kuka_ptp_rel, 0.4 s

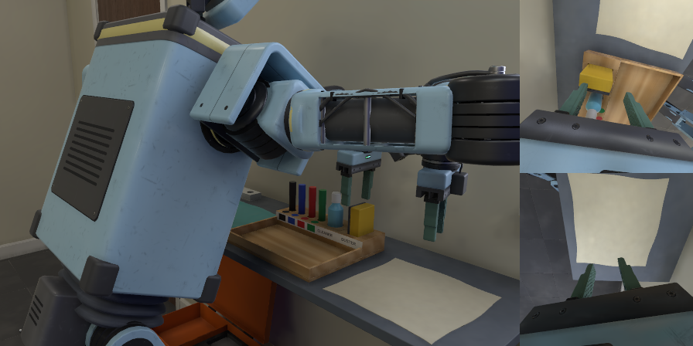R joints -12 96 32 129 -88 84 -62, 348 -395 159, 0 1 -100, 97 25 0, 41. L joints 109 -13 -88 70 -96 94 -8, 448 -138 146, 2 6 -100, -100 1 -2, 66. Torso joints 437. Base. Camera -399 -790 452, 62 75 -23, 77 -64 0

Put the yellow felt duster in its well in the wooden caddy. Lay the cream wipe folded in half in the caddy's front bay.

R: PTP_REL {A1 -6.34, A2 9.80, A3 -0.74, A4 -1.69, A5 1.22, A6 -11.18, A7 15.44}
L: PTP_REL {A1 -2.36, A2 4.63, A3 0.24, A4 16.15, A5 -1.18, A6 -2.79, A7 11.41}
L: GRIP(59.6)
